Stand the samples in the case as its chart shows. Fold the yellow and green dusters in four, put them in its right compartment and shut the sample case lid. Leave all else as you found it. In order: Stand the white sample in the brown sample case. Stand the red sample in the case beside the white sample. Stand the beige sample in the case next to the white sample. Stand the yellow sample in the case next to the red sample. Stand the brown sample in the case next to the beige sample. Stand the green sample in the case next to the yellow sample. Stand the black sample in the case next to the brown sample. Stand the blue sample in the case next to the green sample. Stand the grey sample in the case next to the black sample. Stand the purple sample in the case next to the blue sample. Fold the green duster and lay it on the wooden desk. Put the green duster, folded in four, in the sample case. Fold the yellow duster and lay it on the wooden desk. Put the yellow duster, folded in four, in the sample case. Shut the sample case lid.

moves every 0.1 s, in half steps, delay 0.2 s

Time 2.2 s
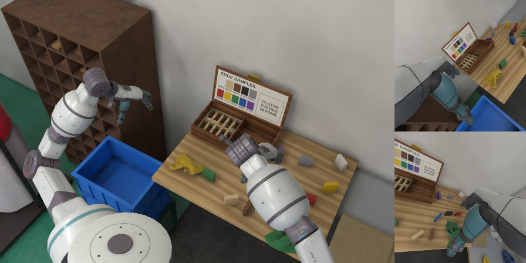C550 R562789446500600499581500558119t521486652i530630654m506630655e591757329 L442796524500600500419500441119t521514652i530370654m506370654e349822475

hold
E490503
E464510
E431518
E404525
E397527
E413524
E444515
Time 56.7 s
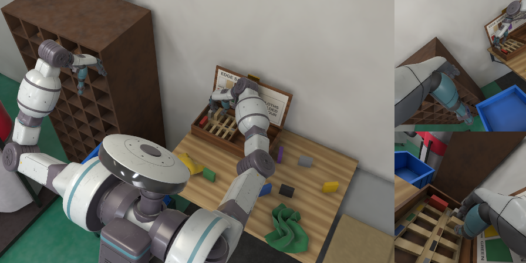C550 R534862587496600506416493554021t521537653i530579655m506579654e563808461 L394782558500600500448500415119t521514652i530370654m506370654e330813480

hold
R500486500
R502468499
R509444492500502500500
R521434482500504500500
R540432464500510500500
R552440453498514501500e581498450
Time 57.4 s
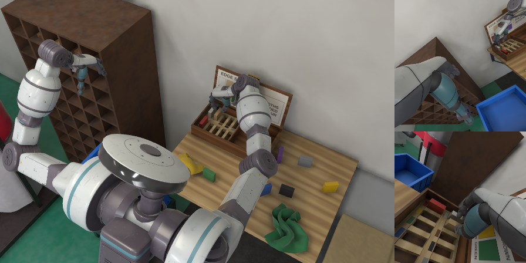C550 R535853585496600506417494555021t521537653i530579655m506579655e568806460 L394782558500600500448500415119t521514652i530370654m506370654e330813480

R540466464
R517486486
R497500500498500501500
hold
R498500501
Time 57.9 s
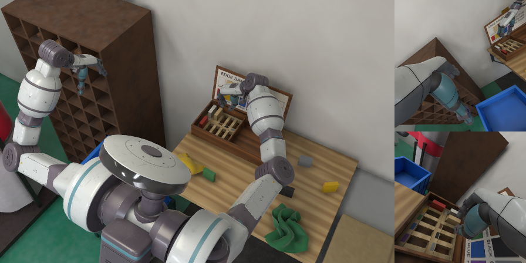C550 R543845578496600505421493561021t521537653i530579655m506579655e579806453 L394782558500600500448500415119t521514652i530370654m506370654e330813480

R518498485500504500500t500496500i500504500m500503500
R549494459500510500500t500493500i500507500m500507500
R574494435500516500500t500489500i500510500m500510500
R582496426498516501500i500508500m500508500e579520420
R580500427498516501500e574514420
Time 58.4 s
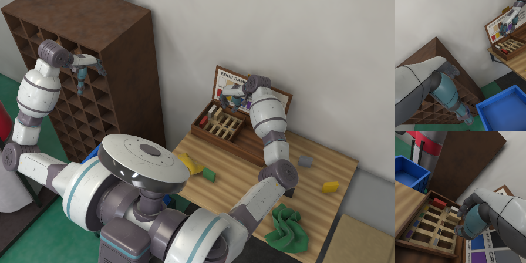C550 R550844572497600506425494566034t521531653i530585655m506586655e587809445 L394782558500600500448500415119t521514652i530370654m506370654e330813480

R578500432497516500500
R577504430497518500500
R579502429497516500500
R580502427498516501500
R580500430498516501500e550502419
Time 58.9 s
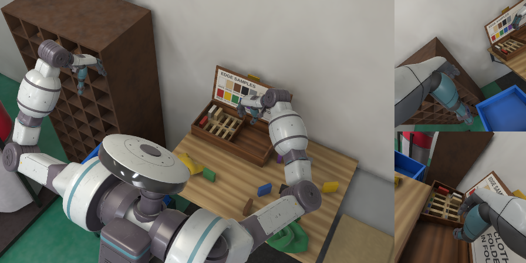C550 R570844554498600505435495576044t521526653i530590655m506590655e604813424 L394782558500600500448500415119t521514652i530370654m506370654e330813480

R580502430497516500500e547498419
R577502430497516500500e542496420
R579502429497518500500
R580500430498518501500
R580500430498516501500
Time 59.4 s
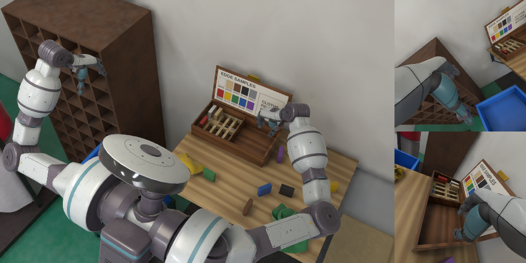C550 R590844536499600504447496585044t521526653i530590655m506590655e615813404 L394782558500600500448500415119t521514652i530370654m506370654e330813480

R579502429497516500500
R579500429497516500500e528486422
R577502430497516500500
R578500432497516500500
R577502430497516500500
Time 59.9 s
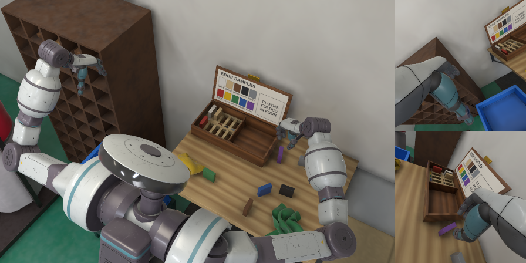C550 R610844518499600503460497592044t521526653i530590655m506590655e622811383 L394782558500600500448500415119t521514652i530370654m506370654e330813480

R579502429498518501500
R579500429498518501500
R579502429497516500500e513478429
R580500430499516498500e510474431
R578508432499516498500e506480432
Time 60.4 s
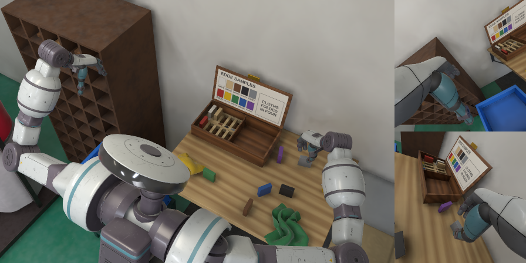C550 R630845501499600502474498597044t521526653i530590655m506590655e626808365 L394782558500600500448500415119t521514652i530370654m506370654e330813480

R578514432499518498500e503484435
R571528435497516500500e501490442
R565532443498516501500e500492450
R549532456500512500500
R538530468499510498500
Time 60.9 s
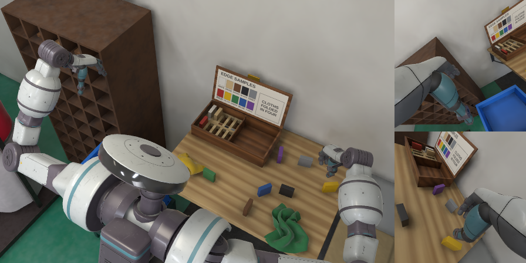C550 R648849484500600501488499599044t521526653i530590655m506590655e627804349 L394782558500600500448500415119t521514652i530370654m506370654e330813480

R521520482
R511510491
hold
hold
hold
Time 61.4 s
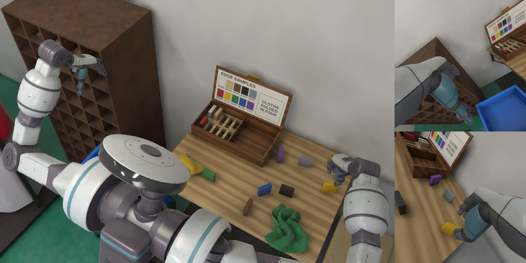C550 R654854479500600501493499600044t521526653i530590655m506590655e626804345 L394782558500600500448500415119t521514652i530370654m506370654e330813480

R499508498
R500516497
R499528496
R502534496498500501500
R500540497
R500540497
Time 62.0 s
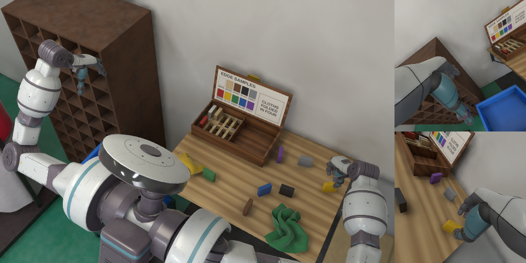C550 R654859479500600500492500600044t521526653i530590655m506590655e626805345 L394782558500600500448500415119t521514652i530370654m506370654e330813480

R499534498
R502522499
R501510502
R500506500
hold
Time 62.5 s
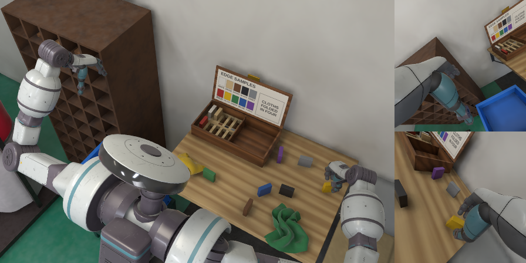C550 R654866478500600500493500600044t521526653i530590655m506590655e625808345 L394782558500600500448500415119t521514652i530370654m506370654e330813480

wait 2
Rt500504500i500497500m500496500
Rt500505500i500495500m500495500
Rm500495500
Rt500504500i500495500m500495500
Rt500503500i500495500m500495500
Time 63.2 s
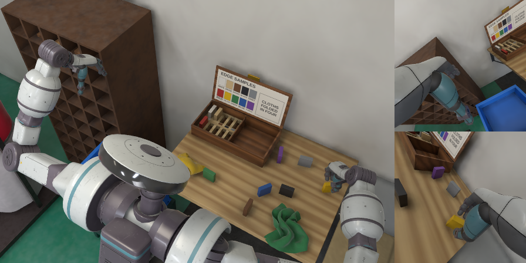C550 R654866478500600500493500600036t521529653i530587655m506586655e625808345 L394782558500600500448500415119t521514652i530370654m506370654e330813480

Rt500503500i500495500m500495500
Rt500504500i500495500m500495500
Rt500504500i500495500m500495500
Rt500504500i500495500m500495500
Rt500504500i500495500m500495500
